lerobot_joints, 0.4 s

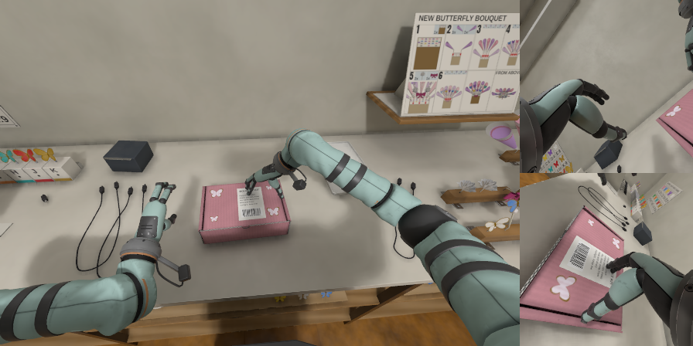R joints 60 35 -41 90 99 -88 5, 521 -54 910, -1 -6 -100, 28 96 -6, 81, tips 13 -11 103, 18 89 104, 3 90 105. L joints 40 63 -67 144 106 102 -120, 444 177 989, 83 -3 -56, -56 2 -83, 60, tips 12 -3 104, 18 -76 106, 3 -75 105. Torso joints 240. Base. Camera 146 -6 1368, 71 -6 -70, -7 -100 1
{"right_j1.pos": 60.2, "right_j2.pos": 35.1, "right_j3.pos": -41.3, "right_j4.pos": 90.2, "right_j5.pos": 98.7, "right_j6.pos": -88.0, "right_j7.pos": 4.6, "right_grip.pos": 100, "right_thumb_x.pos": 12.8, "right_thumb_y.pos": -10.5, "right_thumb_z.pos": 103.2, "right_index_x.pos": 18.1, "right_index_y.pos": 88.6, "right_index_z.pos": 104.4, "right_middle_x.pos": 3.4, "right_middle_y.pos": 89.6, "right_middle_z.pos": 105.0, "left_j1.pos": 39.7, "left_j2.pos": 63.3, "left_j3.pos": -67.2, "left_j4.pos": 143.8, "left_j5.pos": 105.7, "left_j6.pos": 101.8, "left_j7.pos": -119.8, "left_grip.pos": 75, "left_thumb_x.pos": 12.4, "left_thumb_y.pos": -2.6, "left_thumb_z.pos": 104.5, "left_index_x.pos": 17.8, "left_index_y.pos": -75.9, "left_index_z.pos": 105.6, "left_middle_x.pos": 3.2, "left_middle_y.pos": -75.3, "left_middle_z.pos": 105.2, "t1.pos": 239.6, "forward.pos": 0.0, "left.pos": 0.0, "turn_left.pos": 0.0}

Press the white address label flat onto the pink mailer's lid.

{"right_j1.pos": 61.0, "right_j2.pos": 36.8, "right_j3.pos": -43.2, "right_j4.pos": 94.1, "right_j5.pos": 99.5, "right_j6.pos": -90.4, "right_j7.pos": 10.2, "right_grip.pos": 100, "right_thumb_x.pos": 12.8, "right_thumb_y.pos": -10.7, "right_thumb_z.pos": 103.7, "right_index_x.pos": 18.1, "right_index_y.pos": 88.8, "right_index_z.pos": 104.5, "right_middle_x.pos": 3.6, "right_middle_y.pos": 88.4, "right_middle_z.pos": 106.1, "left_j1.pos": 39.6, "left_j2.pos": 63.3, "left_j3.pos": -67.1, "left_j4.pos": 143.9, "left_j5.pos": 105.3, "left_j6.pos": 101.9, "left_j7.pos": -119.9, "left_grip.pos": 75, "left_thumb_x.pos": 12.5, "left_thumb_y.pos": -3.1, "left_thumb_z.pos": 104.5, "left_index_x.pos": 17.8, "left_index_y.pos": -76.1, "left_index_z.pos": 105.6, "left_middle_x.pos": 3.3, "left_middle_y.pos": -75.5, "left_middle_z.pos": 105.2, "t1.pos": 239.4, "forward.pos": 0.0, "left.pos": 0.1, "turn_left.pos": 0.0}
